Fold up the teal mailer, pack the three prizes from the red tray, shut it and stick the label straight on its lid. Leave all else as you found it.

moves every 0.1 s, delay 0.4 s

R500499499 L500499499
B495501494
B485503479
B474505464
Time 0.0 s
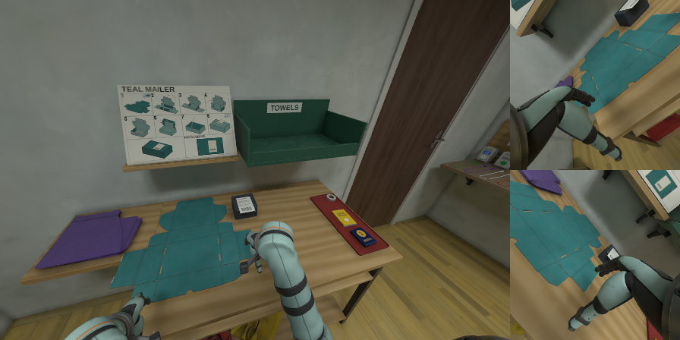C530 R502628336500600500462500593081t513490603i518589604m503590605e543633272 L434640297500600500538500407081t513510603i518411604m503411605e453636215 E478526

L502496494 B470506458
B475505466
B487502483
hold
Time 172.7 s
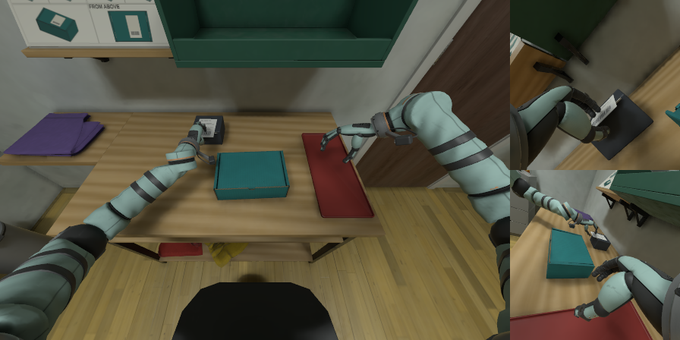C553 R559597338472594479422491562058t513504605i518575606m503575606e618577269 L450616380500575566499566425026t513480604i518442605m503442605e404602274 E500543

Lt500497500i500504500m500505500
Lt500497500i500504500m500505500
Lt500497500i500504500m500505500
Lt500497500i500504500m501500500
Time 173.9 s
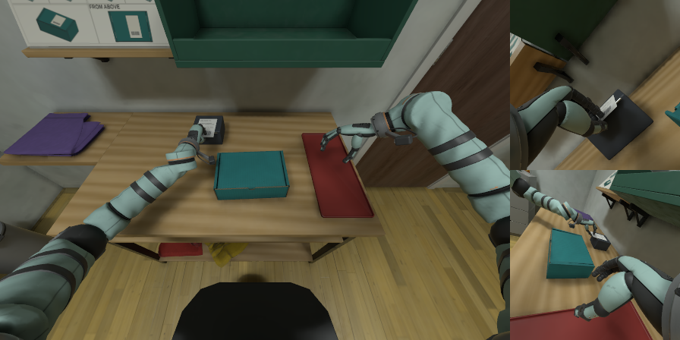C553 R559597338472594479422491562058t513504605i518575606m503575606e618577270 L449616380500575566499566425007t513472605i518453606m504451605e403602274 E500543

hold
Lt501491497i499505498
Lt501490497i499506498m500504498
hold
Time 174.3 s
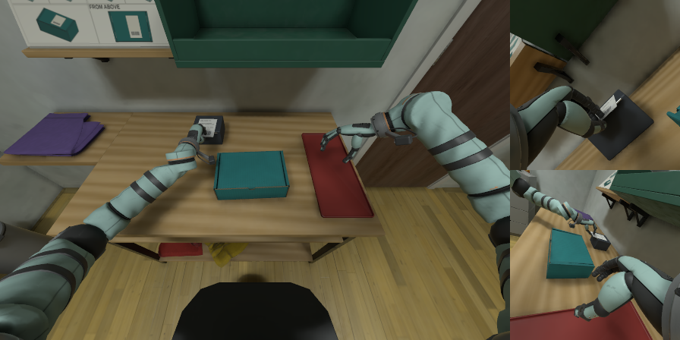C553 R559597338472594479422491562058t513504605i518575606m503575606e618577270 L449616380500575566499566425005t513470604i518454605m504452605e403602274 E500543

Lt501489496i500507497m500505498
L499500499499500500500t501488496i500508497
Lt501487496m500506498
hold
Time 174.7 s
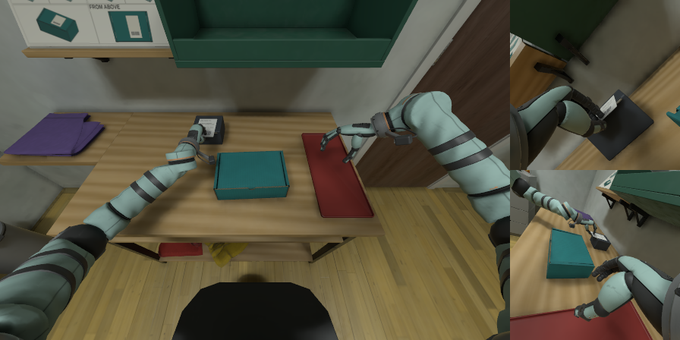C553 R559597338472594479422491562058t513504605i518575606m503575606e618577270 L450616380500575566499566425004t513470604i518455605m504452605e403602274 E500543

hold
L499496498
L499490497
L500484495
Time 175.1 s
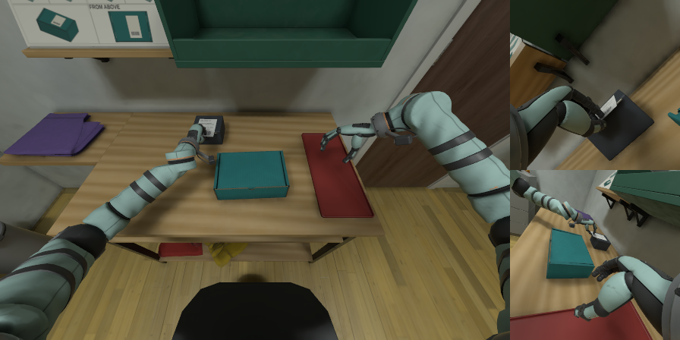C553 R559597338472594479422491562058t513504605i518575606m503575606e618577270 L449616380500575566499566425003t513469604i518455605m503452605e403601274 E500543

L500478492t501492496i498510496
L499467489t501493497e490488503
L499460487e489485505
L499459483499500500500t501492497m500503498e490486504
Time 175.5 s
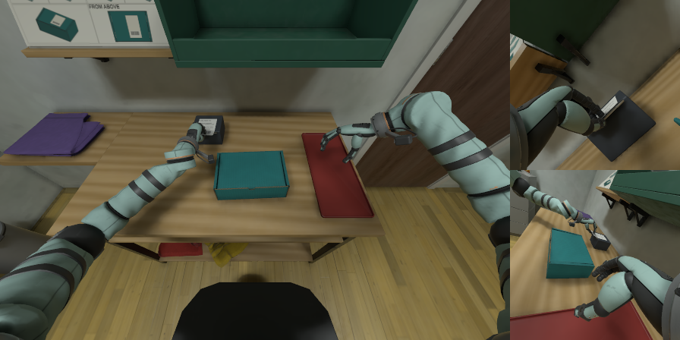C553 R559597338472594478422491562058t513504605i518575606m503575606e618577269 L449613379500576565499565424000t513466604i519455605m503454605e402600274 E500543

L499463478497499500500e490489502
L498474467494499500500
L498485455491498500500
R499498498500500500500 L497490449490498500500
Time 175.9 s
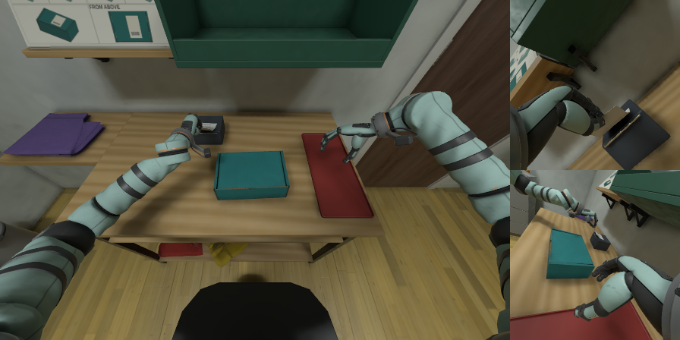C553 R559597338472594479422491562058t513504605i518575606m503575606e618577269 L449599374500576565499565424000t513465603i517457604m503456604e397595275 E500543

L497492449490498500500e493503488
L498493450490497500500e497504491
L502494453491497500500e503508495
L515498464497498500500
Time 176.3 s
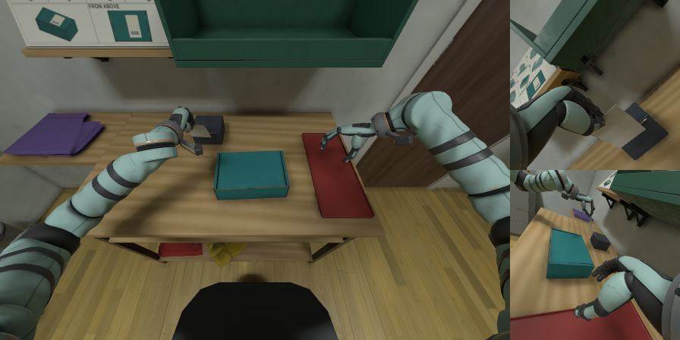C553 R559597337472594478422491562058t513504605i518575606m503575606e618577269 L449590358499582557501557418000t513466603i517457604m503456604e393595271 E500543

L529501478504499500500
L542504489510499500500
L549505496514499501500e534514514
L552506498515500501500e533509516
